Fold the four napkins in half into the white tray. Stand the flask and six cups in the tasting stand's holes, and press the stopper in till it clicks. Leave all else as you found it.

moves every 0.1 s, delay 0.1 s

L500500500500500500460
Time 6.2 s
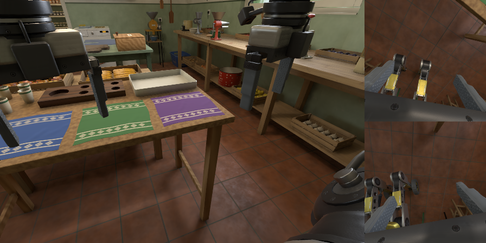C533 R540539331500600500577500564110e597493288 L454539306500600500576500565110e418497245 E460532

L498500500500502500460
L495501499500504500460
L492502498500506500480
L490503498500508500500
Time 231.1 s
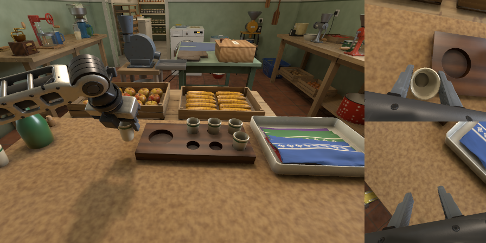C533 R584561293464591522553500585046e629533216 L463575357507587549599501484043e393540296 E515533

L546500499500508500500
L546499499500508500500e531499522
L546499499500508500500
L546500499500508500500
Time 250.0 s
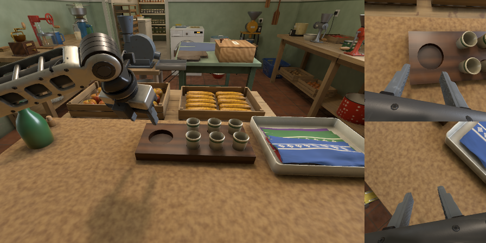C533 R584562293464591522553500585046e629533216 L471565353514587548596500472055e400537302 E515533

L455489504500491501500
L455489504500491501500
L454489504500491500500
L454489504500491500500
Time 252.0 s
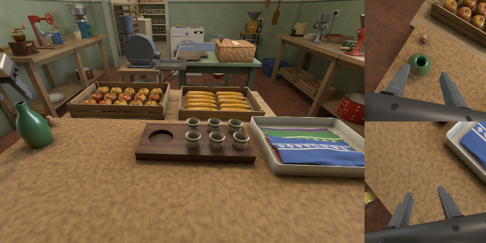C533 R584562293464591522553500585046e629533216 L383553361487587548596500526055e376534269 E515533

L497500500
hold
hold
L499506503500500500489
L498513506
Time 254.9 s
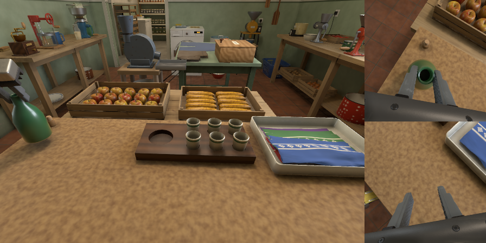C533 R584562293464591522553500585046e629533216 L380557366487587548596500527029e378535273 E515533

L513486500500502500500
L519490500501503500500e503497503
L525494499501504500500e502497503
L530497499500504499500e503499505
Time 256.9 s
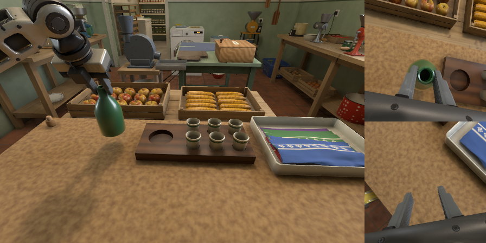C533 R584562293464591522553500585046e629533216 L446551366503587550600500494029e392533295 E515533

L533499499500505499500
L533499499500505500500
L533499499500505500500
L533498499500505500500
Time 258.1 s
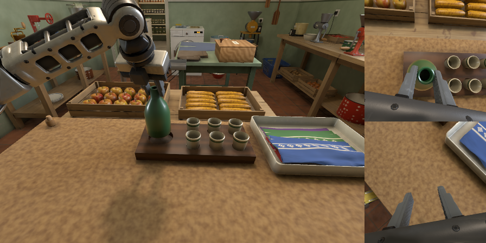C533 R584561293464591522553500585046e629533216 L481552365512587549597500476029e413531311 E515533

L502508500
L500506499
hold
hold
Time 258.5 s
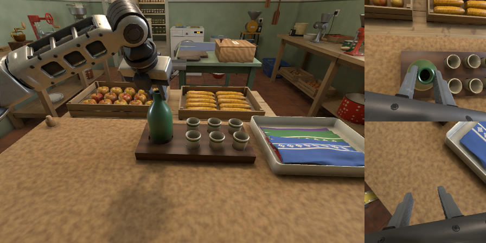C533 R584561293464591522553500585046e629533216 L482555365513587548597500475029e414532311 E515533

hold
L500500500
L499501501
L499503501
L499504501
L500504500
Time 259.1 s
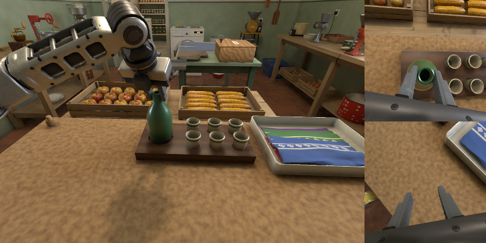C533 R584561293464591522553500585046e629533216 L482555365513587548597500475029e413533311 E515533

L500505500
L500505500
L500505500
L500505499
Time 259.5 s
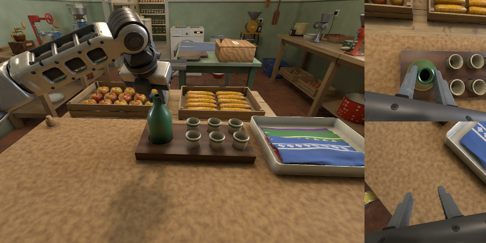C533 R584561293464591522553500585046e629533216 L482558365513587549597500475029e413534311 E515533

L500505499
L500504500
L500504500
L500503500
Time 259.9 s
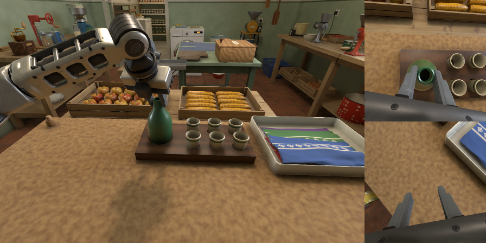C533 R584561293464591522553500585046e629533216 L482560365513587548597500475029e413535311 E515533

L500502500
hold
hold
L500499500
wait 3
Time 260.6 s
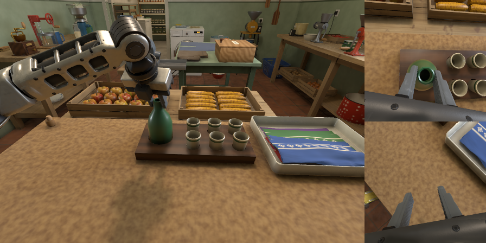C533 R584561293464591522553500585046e629533216 L482561365513587548597500475029e412536310 E515533

L500500500500500500512
hold
hold
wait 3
L499495497
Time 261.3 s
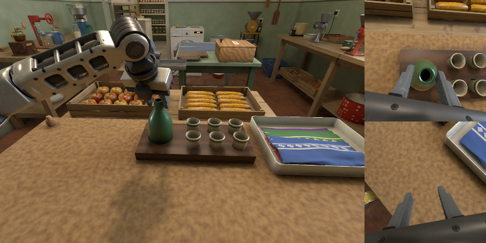C533 R584561293464591522553500585046e629533216 L482561365513587549597500475041e412536311 E515533

L497490493
L495485491
L492484491500499500500
L486485494500497500500
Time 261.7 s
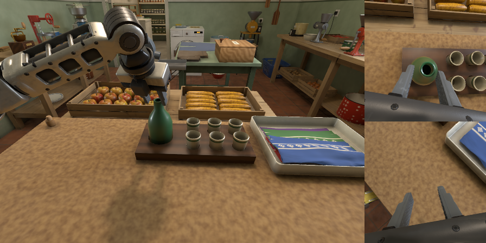C533 R584561293464591522553500585046e629533216 L480556362513586549597500475041e411534310 E515533

L479489496500496500500
L469494501500494500500
L460498505501492500500
L455501508501491500500
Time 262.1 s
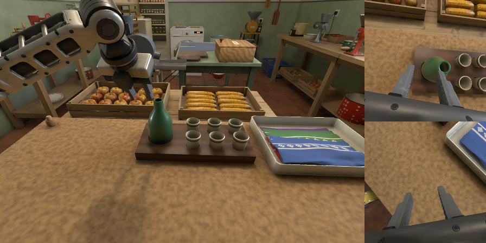C533 R584561293464591522553500585046e629533216 L469552362509586550598500483041e406533307 E515533

L454503509501491500500
L455505509500491500500
L456508510500492500500e480501481
L457512511500492500500e481502481
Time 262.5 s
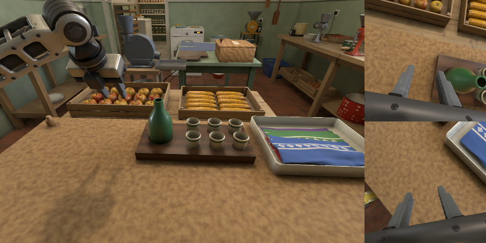C533 R584561293464591522553500585046e629533216 L449554366502586551600500496041e396535299 E515533

L457514512500492500500e484503483
L458516513500492500500
L458516513501492500500
L458516513501492501500
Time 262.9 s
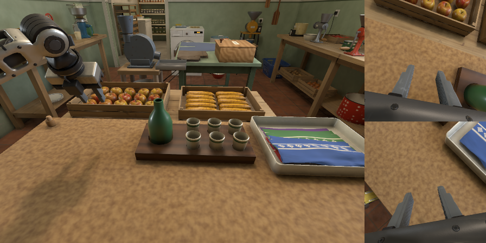C533 R584561293464591522553500585046e629533216 L431560371497586551600499508041e389536291 E515533

L458516513500493501500
L458516513500493500500
L458516512501492500500
L458516512501492500500
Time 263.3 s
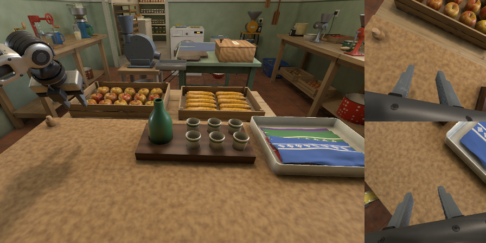C533 R584561293464591522553500585046e629533216 L412567377490585551598500519041e385537287 E515533

L459516513500492500500
L459515513500492500500
L461515512501493500500
L464514510501494501500
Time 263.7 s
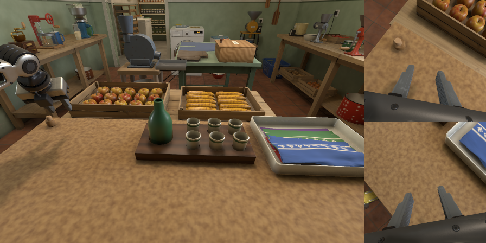C533 R584561293464591522553500585046e629533216 L394574382484585550595499531041e385539286 E515533

L468512509500494501500
L473510509500495500500
L477509507500496500500e503499504
L480508506501496500500
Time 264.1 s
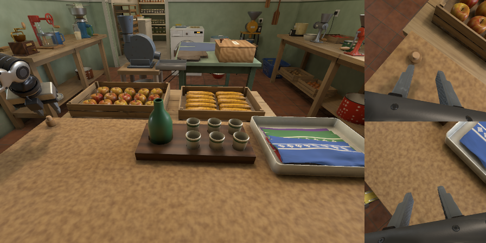C533 R584561293464591522553500585046e629533216 L380580386480585549592499538041e386540287 E515533

L485505505501497500500
L492503502
hold
hold
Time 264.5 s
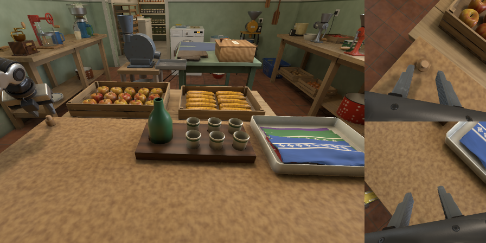C533 R584561293464591522553500585046e629533216 L375581388479585548591499541041e387540289 E515533

L499503502500499501494
L497507505
L497510507
L496511507
L496511508
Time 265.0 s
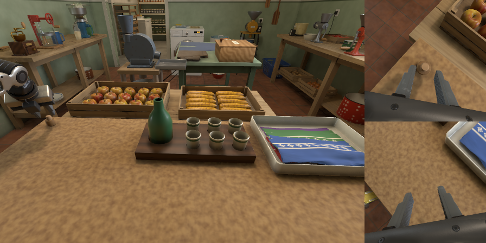C533 R584561293464591522553500585046e629533216 L374584389478585548591500542035e388541291 E515533

L496511508
L497509507
L497507505
L498504503
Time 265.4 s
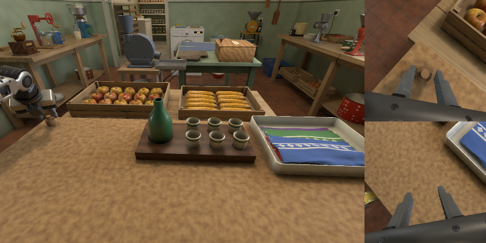C533 R584561293464591522553500585046e629533216 L372588393478585548591500542035e392542294 E515533

hold
hold
hold
L500500500500500500494
hold
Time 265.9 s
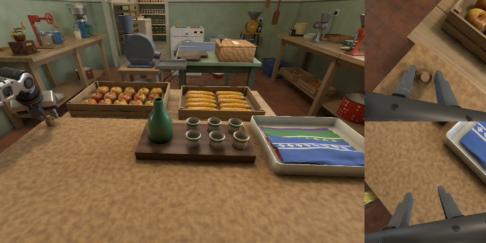C533 R584561293464591522553500585046e629533216 L372589393478585548591500542035e393543295 E515533

L500500500500500500494
hold
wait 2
L500500500500500500510
L500500500500500500505
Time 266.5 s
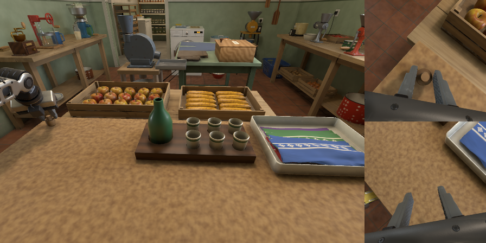C533 R584561293464591522553500585046e629533216 L372589393478585548591500542030e393543295 E515533

hold
hold
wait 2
L500498501
L499497501
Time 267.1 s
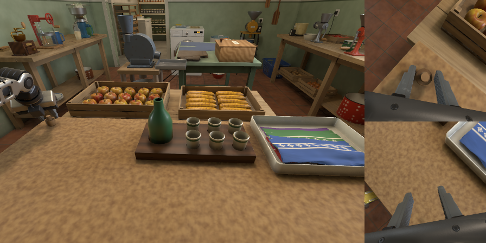C533 R584561293464591522553500585046e629533216 L372589393478585548591500542035e393543295 E515533

hold
hold
hold
L501500501500500500494
hold
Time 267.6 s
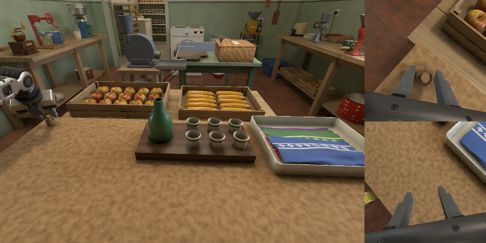C533 R584561293464591522553500585046e629533216 L371589394478585548591500542035e393542295 E515533

L500500500500500500494
hold
L499500500500500500494
L500500500
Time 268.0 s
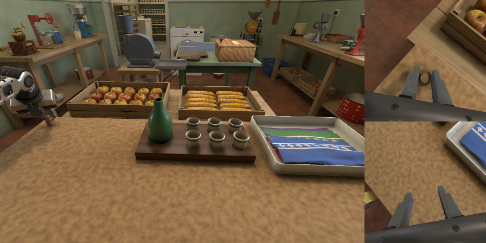C533 R584561293464591522553500585046e629533216 L372589394478585548591500542023e393542296 E515533

L500500500500500500494
hold
L500500500500500500494
hold
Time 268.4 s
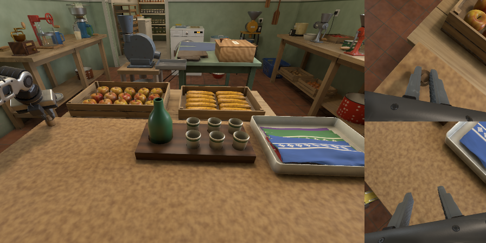C533 R584561293464591522553500585046e629533216 L372589394478585548591500542016e393542296 E515533

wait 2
R498499501499501502500 L500494497
R496498502499502503500 L500488495
R494498503498503504500 L500484493
R493498504498503505500 L502483492
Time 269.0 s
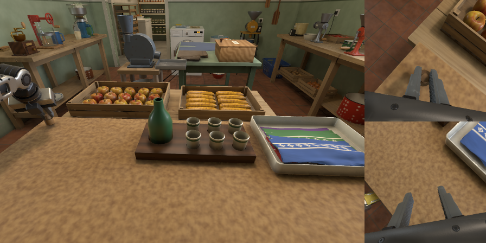C533 R583561293463590522554502584046e629533217 L372586393478585548591500542016e392542294 E515533

R492497504498504506500 L507484490500500498500
R491496504497505507500 L513484488500501496500
R489496506497505508500 L517484486500502494500
R488496507497505509500 L520484485500503493500
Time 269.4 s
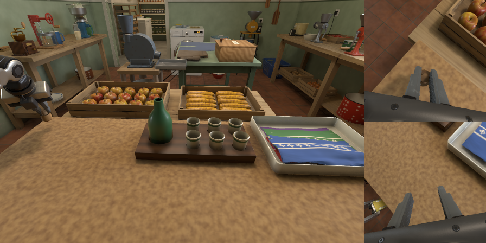C533 R580559295456587521559510580046e629534219 L375579388480585549591497542016e388540290 E515533

R488495507496506510500 L526485484500503491500
R487495507496507511500 L532486482501503490500
R486495507496507511500 L537486481501504488500
R485494508496507511500 L539485480501505487500
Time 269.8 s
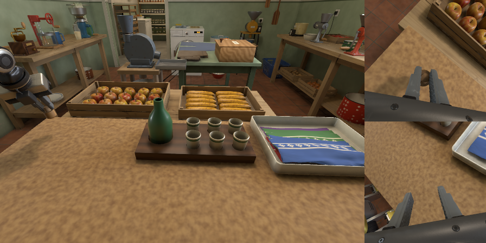C533 R574557298445581521563524573046e628534222 L386572381493586550592486538016e383538283 E515533

R485493509496507512500 L540485479501505487500
R485493509495508512500 L540486479500504487500
R486494509495508512500 L541485479500504487500
R486494509496507512500 L541485479501505487500
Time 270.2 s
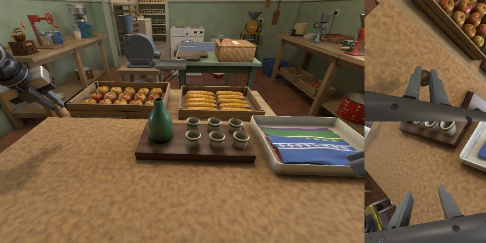C533 R568554302434572522566540564046e628535225 L403566372513585551589468531016e379536276 E515533

R485493508496507512500 L540484479501505487500
R485493508496508512500 L540485479501505487500
R486493509495508512500e501499502 L540485479501505487500
R486493509495507512500 L540484479501504487500
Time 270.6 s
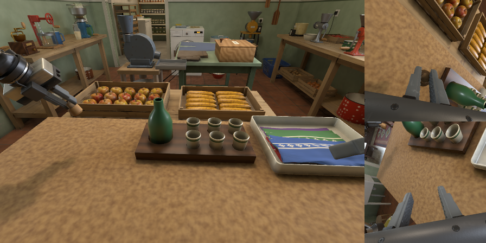C533 R561552305425561526563556553046e628536226 L421559363532580551583451525016e377535271 E515533

R486493509496507511500 L540484479501504487500
R486494509496508511500 L539484479501505487500
R486493510496508512500 L540484480501505487500
R486493509495507512500 L541485482501505487500
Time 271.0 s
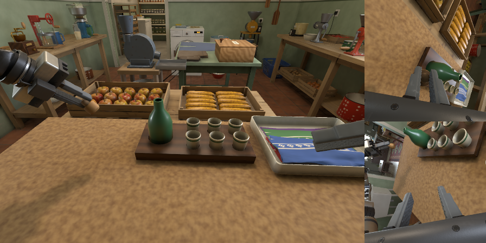C533 R555549309418549531558570541046e628537228 L439552353550571550574435518016e376534267 E515533

R487493509495507512500 L542488484501505486500
R487493509496508512500 L543490486501505486500
R486494510496508512500 L545491489501505486500
R486493510496507512500 L546492491501505486500
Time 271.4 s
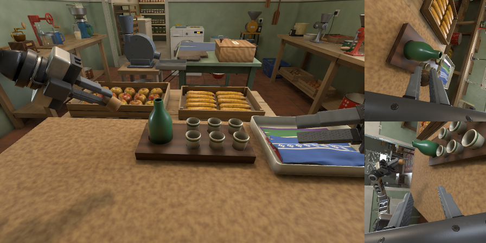C533 R549546314414536537548583530046e627539229 L457546346567558547560421513016e376534267 E515533

R487493509495507512500 L546494492501505486500
R488493509495508512500e501502502 L546494493501505486500e508503519
R487494509496508512500e498501506 L546493493501504486500
R487494510496507511500 L546493493502504486500
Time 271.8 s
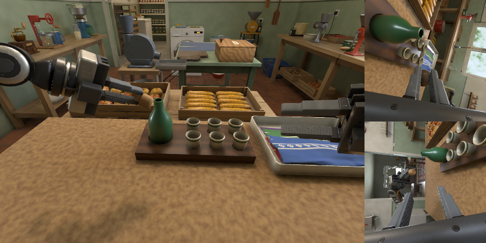C533 R543543318414523545534592519046e627540231 L477544343581542542543410508016e379536275 E515533

R488494509496507511500 L544494493502505487500
R489493509496507511500 L541494494501505487500
R490495508496506510500 L537495494501504488500e517505523
R491495507497506509500 L534495495501503489500e516504521
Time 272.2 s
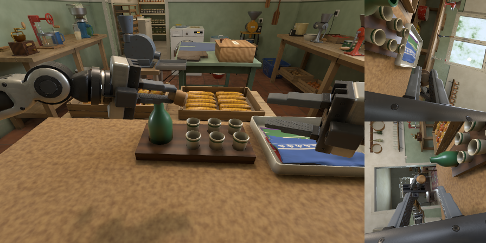C533 R538540322416512553520598509046e626541234 L497541340590524536524403503016e385540286 E515533

R492495507497505508500 L531495495501503491500e517508520
R492496506497505507500 L528496495501503492500e517511518
R493497505497504506500 L524496496501502492500
R495497504498503505500 L521496496500502493500
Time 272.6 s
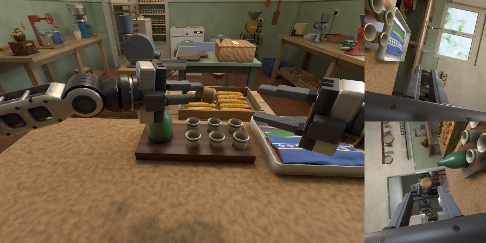C533 R534538325420504559508600503046e625540238 L511539338594510532510401501016e392543295 E515533

R496497504498503505500 L518497497500502494500
R496498503499503504500 L514498498501501495500
L507499499
L502500500
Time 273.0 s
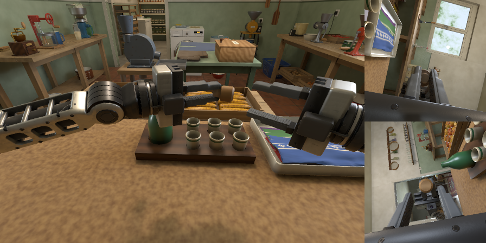C533 R532537326422500563501600500046e625539240 L519537336596501529501400500016e399550299 E515533

R500500500
hold
R500500501
R498500502
R495500504
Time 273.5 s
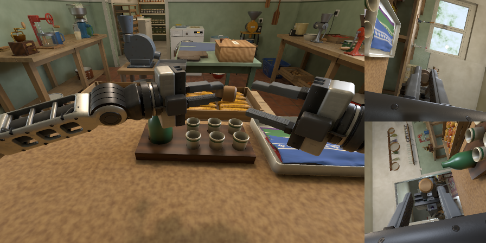C533 R532537327422500563500600500046e625539240 L520537336595500530500400500016e399552300 E515533

R492500506
R491500508499500501500
R491501509
R490501509
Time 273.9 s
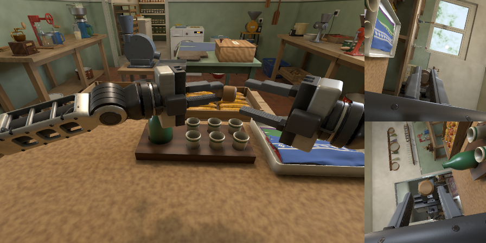C533 R529537329422500563500600500046e623538244 L519537336595500530500400500016e399551300 E515533

R490500508
R491500508
R492501507
R494501505
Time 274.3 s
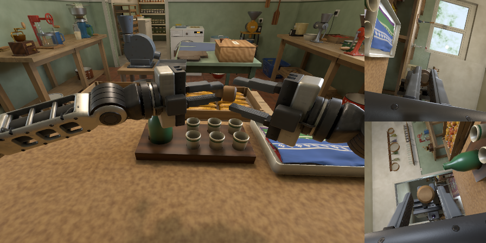C533 R524537333422500563500600500046e621536250 L519537336595500530500400500016e399551300 E515533

R498500503
hold
hold
hold
R500500500500500500460
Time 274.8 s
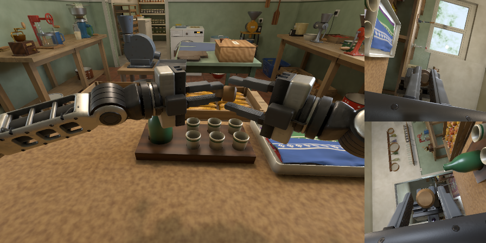C533 R523538334422500563500600500046e619536252 L519537336595500530500400500016e399551300 E515533

R500500500500500500460
R500500500500500500468
hold
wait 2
L500500500500501500523
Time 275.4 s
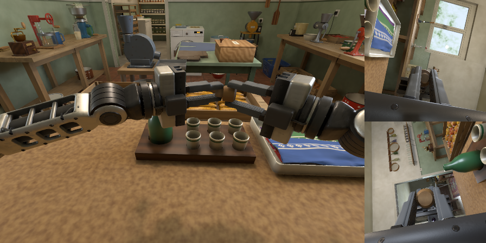C533 R523538334422500563500600499030e619536252 L519537336595500530500400500016e399551300 E515533

hold
hold
L500500500
hold
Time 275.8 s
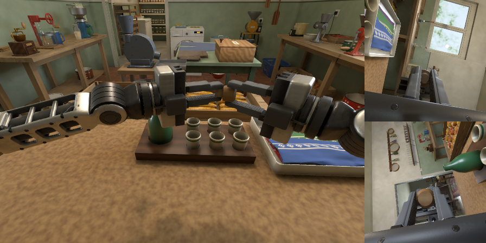C533 R523537334423500563500600500030e619536252 L519537336596500529500400500016e399550300 E515533

hold
hold
hold
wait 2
L493500498
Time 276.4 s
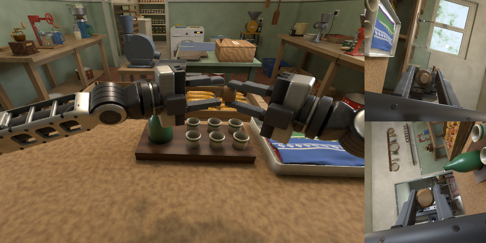C533 R523538334422500563500600500030e619536252 L519537336596500529500400500039e399550300 E515533

L485500495500499500500
L479500493500499501500
L477501492500500502500
L480501492502501504500
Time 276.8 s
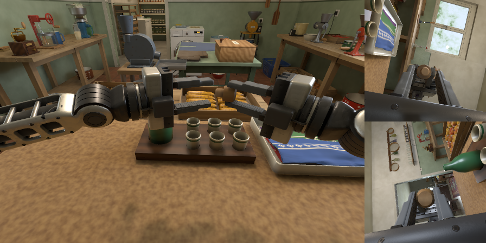C533 R523538334422500563500600500030e619536252 L513537334595501530501400500039e394547295 E515533

L483502494503501505500e485481486
L484502494503501506500e487491485
L481504492504503509500
L478505491506504513500
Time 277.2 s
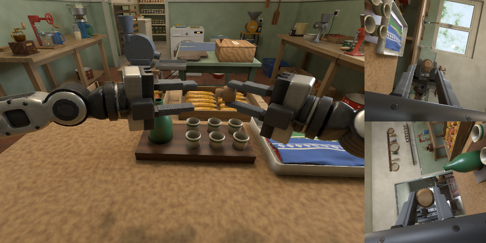C533 R523537334422500563500600500030e619536252 L504538331595508529510401496039e386539288 E515533

L476505489507504515500
L475505489507504515500
L475506490507504515500
L475506490507504515500
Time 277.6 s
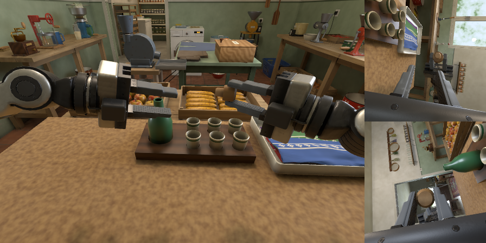C533 R523537334422500563500600500030e619536252 L494540327593526525531406485039e381538279 E515533

L475506490507504515500
L474505490507504516500
L474506491507503516500
L474505491507503515500
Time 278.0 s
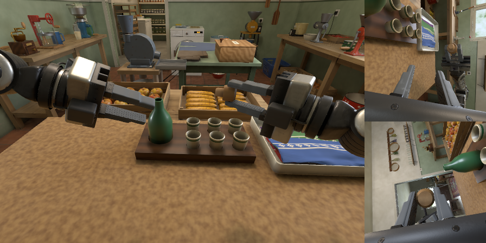C533 R523537334422500563500600500030e619536252 L482543322586545524550418472039e377535271 E515533

L474505491506504515500
L474505491506504515500
L475505492507503514500
L477505492507503514500
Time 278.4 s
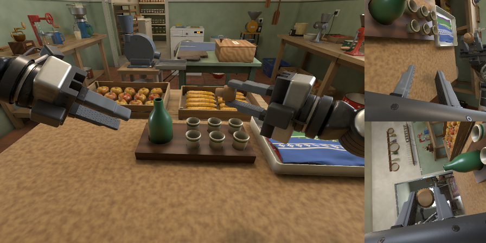C533 R523537334422500563500600499030e619536252 L471545318575561525565435462039e375533264 E515533

L480504493505503512500
L482503494504503510500
L485503495504502509500
L489502496503501507500
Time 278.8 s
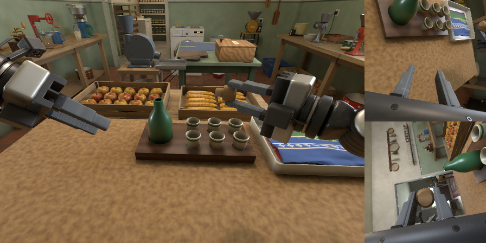C533 R523537334422500563500600500030e619536252 L462547315565571527573450454039e373532258 E515533

L493501498501501504500
hold
hold
hold
B500500503
